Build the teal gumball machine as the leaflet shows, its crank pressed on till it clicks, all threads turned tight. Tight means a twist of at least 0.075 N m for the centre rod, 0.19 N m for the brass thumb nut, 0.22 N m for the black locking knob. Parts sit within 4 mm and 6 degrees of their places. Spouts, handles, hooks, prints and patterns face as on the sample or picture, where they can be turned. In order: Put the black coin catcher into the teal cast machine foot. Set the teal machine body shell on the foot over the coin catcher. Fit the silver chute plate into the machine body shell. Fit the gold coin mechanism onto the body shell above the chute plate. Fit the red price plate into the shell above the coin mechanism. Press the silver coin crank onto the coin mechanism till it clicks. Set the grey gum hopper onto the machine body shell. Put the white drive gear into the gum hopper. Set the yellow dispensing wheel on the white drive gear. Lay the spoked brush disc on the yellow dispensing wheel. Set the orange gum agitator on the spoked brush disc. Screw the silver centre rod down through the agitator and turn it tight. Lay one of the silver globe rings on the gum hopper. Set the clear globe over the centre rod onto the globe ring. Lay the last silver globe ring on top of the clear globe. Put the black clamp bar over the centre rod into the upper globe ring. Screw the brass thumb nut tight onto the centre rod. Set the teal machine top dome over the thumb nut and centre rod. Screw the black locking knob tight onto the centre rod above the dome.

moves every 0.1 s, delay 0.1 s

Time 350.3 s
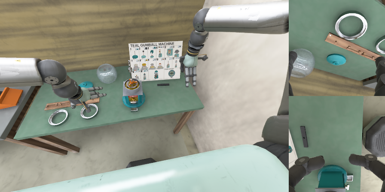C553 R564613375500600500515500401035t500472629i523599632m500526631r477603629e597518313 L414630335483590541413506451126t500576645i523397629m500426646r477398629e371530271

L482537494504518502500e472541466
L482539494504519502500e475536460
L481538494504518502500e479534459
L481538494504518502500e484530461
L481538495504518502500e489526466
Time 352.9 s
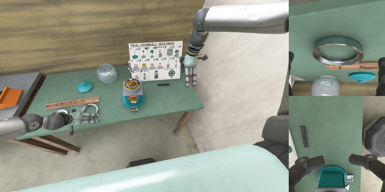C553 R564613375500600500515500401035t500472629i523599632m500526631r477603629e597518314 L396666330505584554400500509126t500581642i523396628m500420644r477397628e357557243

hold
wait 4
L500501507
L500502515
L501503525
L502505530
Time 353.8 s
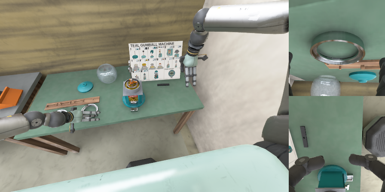C553 R564613375500600500515500401035t500472629i523599632m500526631r477603629e597518314 L396667337505584554400500509126t500581642i523396628m500420644r477397628e359558249

L501511525
L501516514
L500516506
L500514502
L501509499
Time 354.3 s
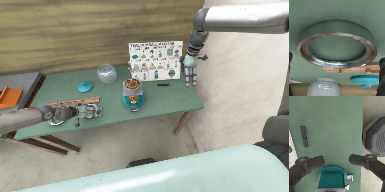C553 R564613375500600500515500401035t500472629i523599632m500526631r477603629e598518313 L397674345505584554400500509126t500581642i523396628m500420644r477397628e363562257

hold
hold
L500500499
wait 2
Lt500497500m500505501
Lt500494502m500511504
Lt500486506m500519507
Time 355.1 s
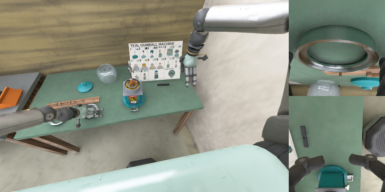C553 R564613375500600500515500401035t500472629i523599632m500526631r477603629e597518313 L397675345505584554400500509126t500579643i523396628m500424645r477397628e363563258

Lt500484506m500519506
Lt500486505m500518505
Lt500490503m500518503
Lt500489503m500519504
Lt500488503
Lt500485503
Lt500483504
Lt500480504
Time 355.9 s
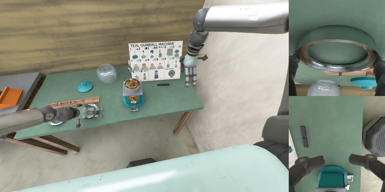C553 R564613375500600500515500401035t500472629i523599632m500526631r477603629e597518314 L397675345505584554400500509117t500569647i523396628m500434649r477397628e363563258

Lt500476505
L500499499
L501491499e499493500
L501482500
L501471500501501500500
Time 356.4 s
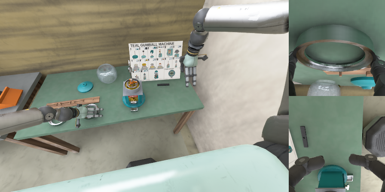C553 R564613375500600500515500401035t500472629i523599632m500526631r477603629e598518313 L397672345505584554400500510116t500563649i523396628m500429648r477397628e362560257

L502464499500503500500
L506456502500506500500
L509452503500509500500
L510450504500510500500e495479491
L510450504500511500500e497479495
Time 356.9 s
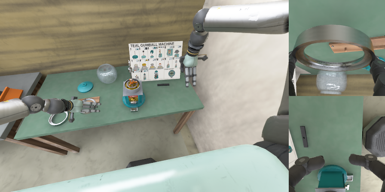C553 R564613375500600500515500401035t500472629i523599632m500526631r477603629e597518314 L400650346511584554402500520116t500563649i523396628m500429648r477397628e358551250

L511449504500511500500e499481496
L510450503500510500500e499483495
L510450503500510500500e501484499
L511449504500511500500e501483500
L511449504500511500500e502483502
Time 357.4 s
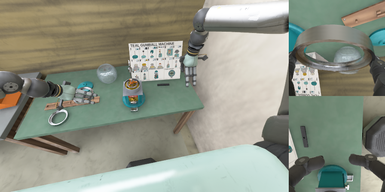C553 R564613375500600500515500401035t500472629i523599632m500526631r477603629e598518314 L406621348522583551408500539116t500563649i523396628m500429648r477397628e358541247

L510449504500511500500e504482505
L511450504500511500500e505481507
L511450504500510500500
L514450506500511500500
L519453507500512500500
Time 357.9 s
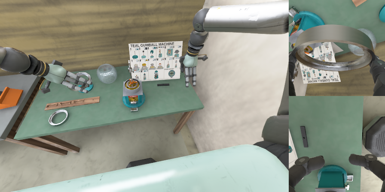C553 R564613375500600500515500401035t500472629i523599632m500526631r477603629e598518314 L412593351532583545418500558116t500563649i523396628m500429648r477397628e361531250

L526459510500512500500
L532464513500513500500e519475527
L539473516500513500500
L543483518500512500500
L546492519500511500500
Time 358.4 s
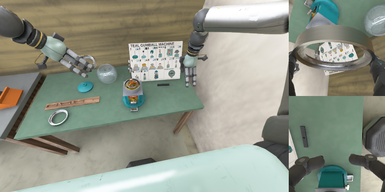C553 R564613375500600500515500401035t500472629i523599632m500526631r477603629e597518314 L430573358542583536435500576116t500563649i523396628m500429648r477397628e371519265

L547497519500511500500
L549500519501511500500
L548500519501510500500e534492532
L547500519500510500500e537492531
L547500519500511500500e540495531
